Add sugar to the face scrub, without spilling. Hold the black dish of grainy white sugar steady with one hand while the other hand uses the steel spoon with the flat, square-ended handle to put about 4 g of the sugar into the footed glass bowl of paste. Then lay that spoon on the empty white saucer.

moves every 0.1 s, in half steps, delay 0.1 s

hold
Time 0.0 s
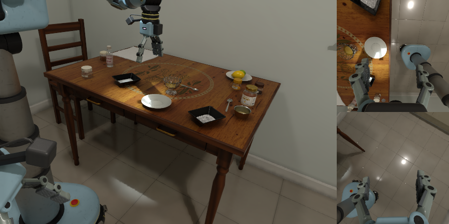C530 R466582299548588501506498400104e375557340 L488573477499600500448500415104e449524545

E491499
E472495
E454492
E452492
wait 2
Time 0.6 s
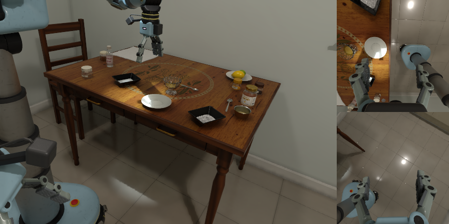C530 R466582299548588501506498400104e375557340 L488573477499600500448500415104e449524545

hold
hold
hold
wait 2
L512508502496492497460
L529520507492484497460
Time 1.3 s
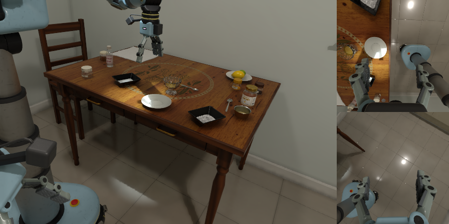C530 R466582299548588501506498400104e375557340 L488573476500600500448500415104e449523546

L550538513487472494460
L568550517482462489460
L583560521476452485460
L591564525473448483473
L595566526469446482500
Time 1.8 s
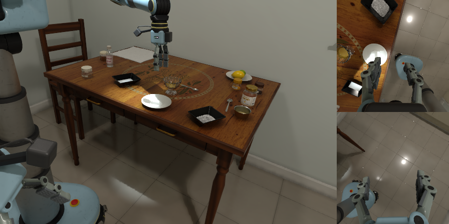C530 R466582299548588501506498400104e375557340 L504585480509599487476489404045e447520548

L593566525467446480500
L589564525467446478500
L583562525467446478500
L579560525466448477500
L573560524466448477500
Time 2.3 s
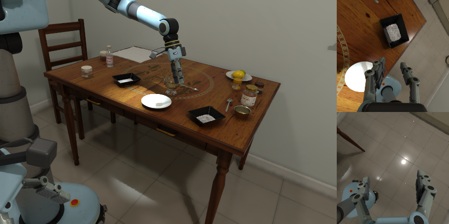C530 R466582299548588501506498400104e375557340 L524600486532590471513466407040e442530546

L563556520469452480500
L552548516473458483500
L539534511478468486500
L525524509486476489500
L513512505493486495500
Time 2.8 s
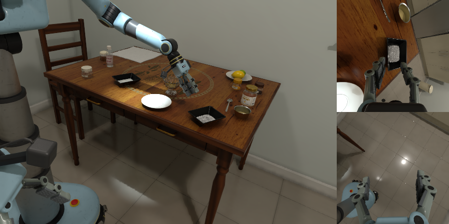C530 R466582299548588501505498400104e375557340 L539613490556576466538440429040e437544537

hold
hold
hold
L500510500500500500488
L504524499
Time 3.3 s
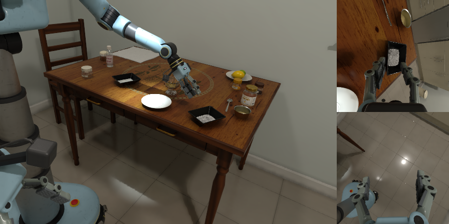C530 R466582299548588501506498400104e375557340 L541614491560573467540437433040e437546535

L507540497
L509548498
L512546492500498500500
L519538485500496498500
L520530481
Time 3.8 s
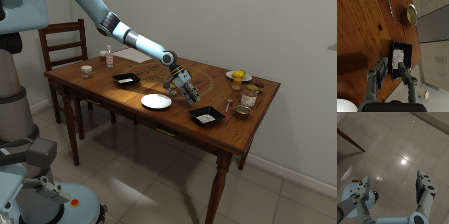C530 R466582299548588501505498400104e375557340 L543625489560573467541437434028e438553525

L517528483
L517524487
L514522488
L510516492
L505512493
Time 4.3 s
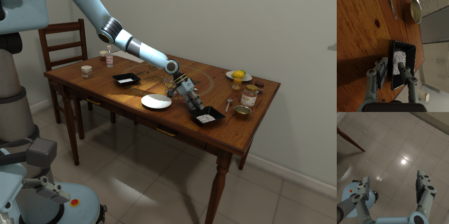C530 R466582299548588501505498400104e375557340 L547632485560573468541437434028e442557516

L505504497
hold
hold
L500504498498500500472
L500504498
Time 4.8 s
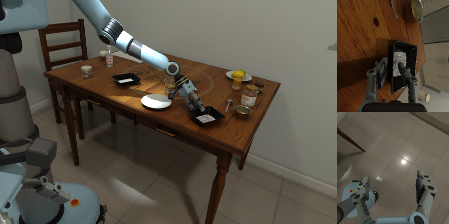C530 R466582299548588501506498400104e375557340 L548633485560573468541437434028e443557515

L500504498
hold
hold
hold
hold
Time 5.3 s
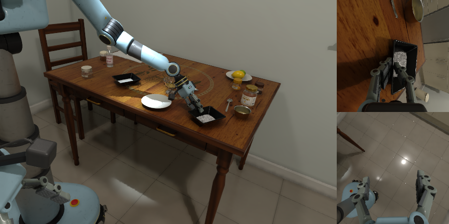C530 R466582299548588501505498400104e375557340 L548633484561573468541437434004e443557514

hold
L500492502
L498484502502500500500
L500474500
L498472500
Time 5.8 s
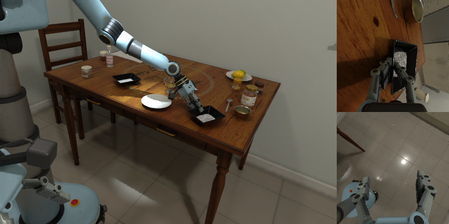C530 R466582299548588501506498400104e375557340 L548632484560573468541437434004e442557516

L500480500
L500490500
hold
hold
R498498500
R501498504502500500460 L497494493500502500500
